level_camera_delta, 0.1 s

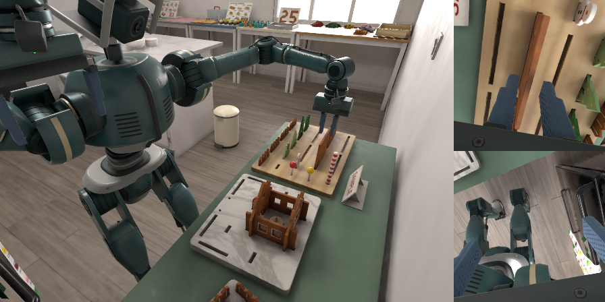R -259 180 363, 0 100 0, -64 0 -77, 110. L 335 435 773, 0 100 -1, -85 0 53, 24. Base. Camera 573, -1 55 83, 100 1 0

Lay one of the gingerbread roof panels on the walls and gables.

L499525499501501499500
